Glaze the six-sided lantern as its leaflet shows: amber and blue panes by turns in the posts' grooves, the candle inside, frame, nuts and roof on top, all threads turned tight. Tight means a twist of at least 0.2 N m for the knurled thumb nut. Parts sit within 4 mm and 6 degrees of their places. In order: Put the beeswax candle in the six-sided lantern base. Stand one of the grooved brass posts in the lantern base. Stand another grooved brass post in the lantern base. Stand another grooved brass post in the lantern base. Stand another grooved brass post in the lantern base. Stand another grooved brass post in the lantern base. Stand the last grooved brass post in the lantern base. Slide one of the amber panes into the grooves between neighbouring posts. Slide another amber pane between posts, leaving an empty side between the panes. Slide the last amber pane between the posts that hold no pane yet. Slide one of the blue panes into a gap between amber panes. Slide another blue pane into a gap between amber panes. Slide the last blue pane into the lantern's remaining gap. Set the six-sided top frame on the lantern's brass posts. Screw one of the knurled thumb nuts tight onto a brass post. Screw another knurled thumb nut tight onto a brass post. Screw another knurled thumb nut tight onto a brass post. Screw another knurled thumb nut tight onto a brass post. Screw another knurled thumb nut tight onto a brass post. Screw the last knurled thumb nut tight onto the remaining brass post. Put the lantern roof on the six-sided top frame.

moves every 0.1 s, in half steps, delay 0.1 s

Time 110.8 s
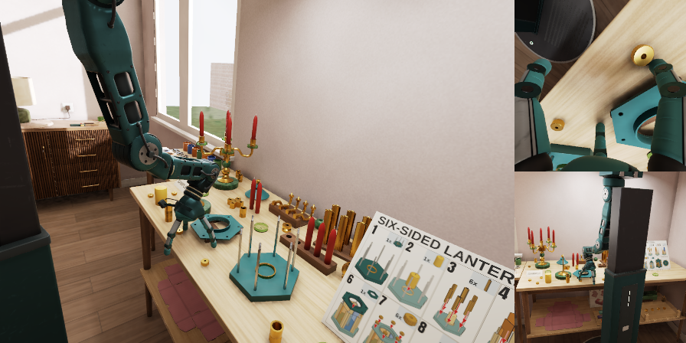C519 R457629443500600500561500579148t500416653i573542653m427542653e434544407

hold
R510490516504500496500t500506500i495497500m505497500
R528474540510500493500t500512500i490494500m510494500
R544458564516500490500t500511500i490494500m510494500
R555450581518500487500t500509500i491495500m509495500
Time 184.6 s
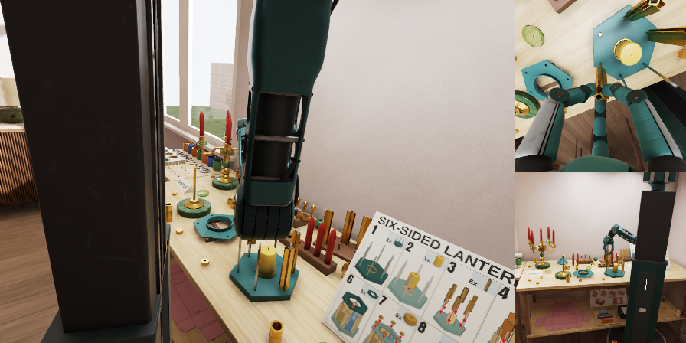C519 R508588425500600500464500407007t500487652i508505652m488507652e508546344

R500552500i477484482m523483483
R500532500i477484482m523483483
R500514500i478484482m523483483
Ri478484482m523483483
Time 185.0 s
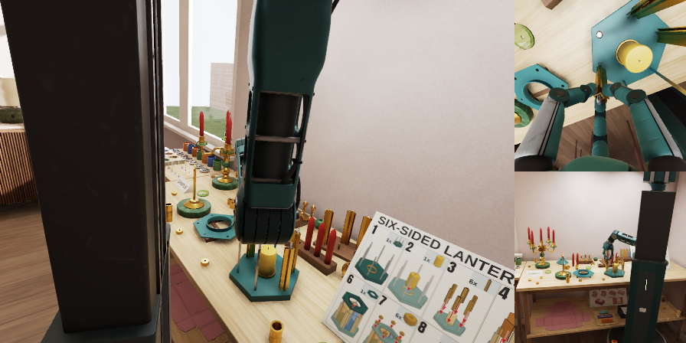C519 R508596424500600501464501407007t500487652i508505652m488507652e509546342

Ri478484482m522483483
Ri478484482m522483483
R500502500t500516491i483488487m517486488
Rt500506497i494496496m506495496
Rt500499500i501500500m499500500
Rt500499500
Rt500499500i501501500m499501500
Rt500498500i502501500m498501500
Rt500495500i506504500m495503500
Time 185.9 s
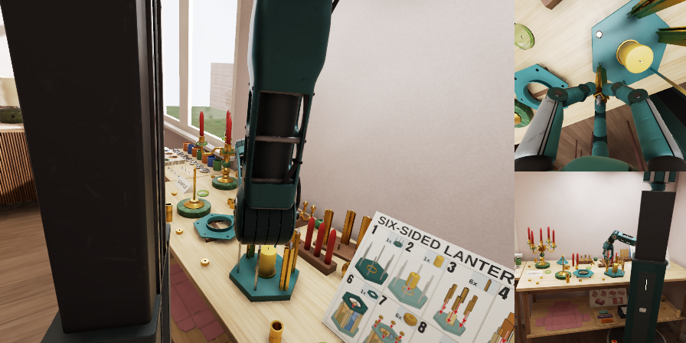C519 R508596424500600501464501407013t500484653i510506652m486508652e509546342

Rt500488500i513508500m490506500
Rt500488500i514508500m489506500
Rm493504500
hold
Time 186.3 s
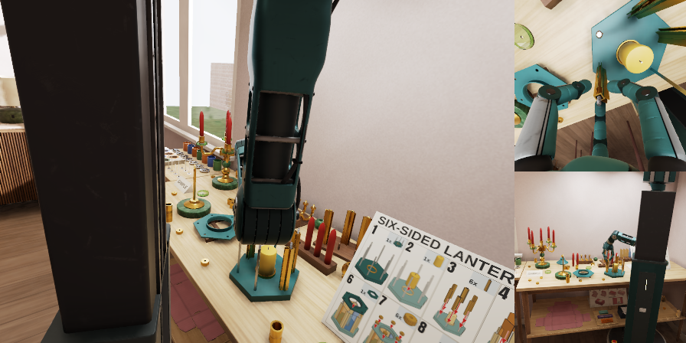C519 R508597424500600501464501407037t500472653i522513652m476514652e509546342

hold
hold
hold
R502474500
R506448503500504500500
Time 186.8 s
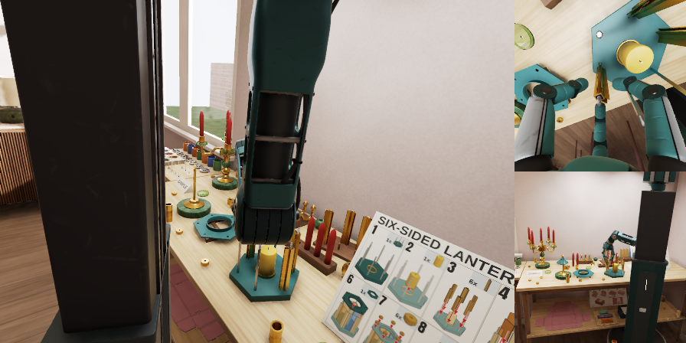C519 R508596424500600501464501407042t500471653i526515652m474515652e509546342

R525438512502520500500
R552440525502538500500
R581456538502552502500
R600476548502560502500
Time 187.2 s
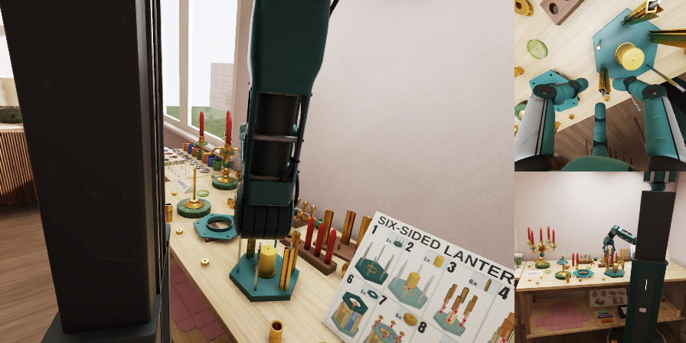C519 R515583428500600503447502415042t500471653i526515652m474515652e509545351

R610490551502564502500
R612494551502564500500
R610498551502562500500
R610500551502562502500
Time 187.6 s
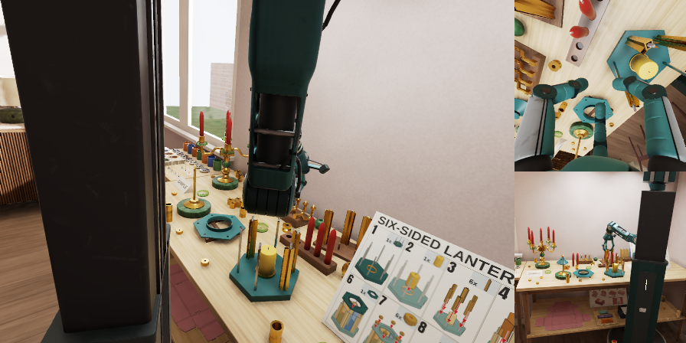C519 R539581439499600504414502448042t500471653i526515652m474515652e514542367

R610504551502562502500
R610506551502562500500
R606516550504560500500
R596526545504556502500
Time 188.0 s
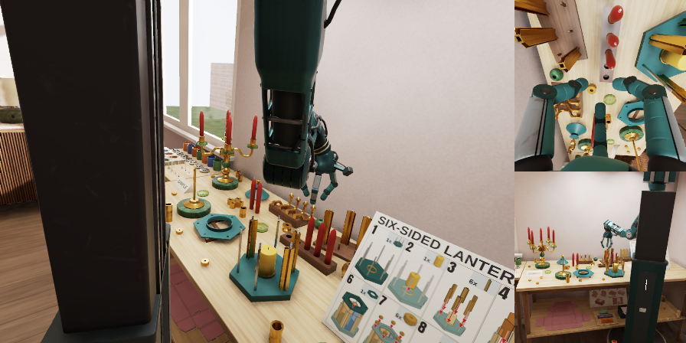C519 R562582450499600505400500492042t500471653i526515652m474515652e525531385

R564536528502540502500
R529538513502524500500
R506528503
hold
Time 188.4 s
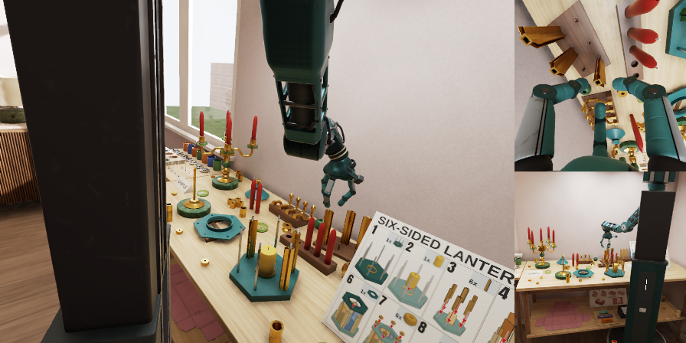C519 R574589455499600507402498518042t500471653i526515652m474515652e531524393

hold
R500500502500500500500
hold
hold
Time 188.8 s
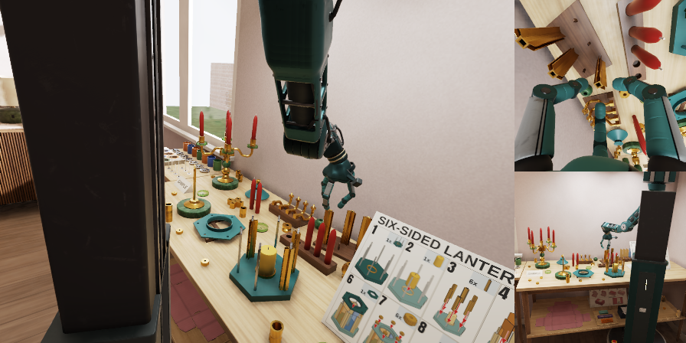C519 R574590455499600507402498518042t500471653i526515652m474515652e531523394

R500518500
R498534500
R498540500
R500536500
